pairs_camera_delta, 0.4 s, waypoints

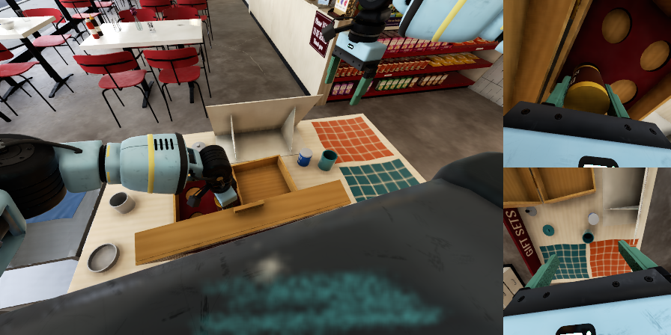R 251 -220 514, -1 63 78, -31 -74 59, 110. L -88 119 606, 0 61 79, -55 -66 51, 59. Base. Head -17 52. Camera 621, 0 -62 -78

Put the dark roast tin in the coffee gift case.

R: position x=+0 y=+0 z=+0 | L: position x=+1 y=+6 z=+5 rotation rx=+0.1 ry=+0.0 rz=+0.0 grip=-10 | base forward=+0 left=+0 turn_left=+0.0 | head pan=-0.1 tilt=+0.0
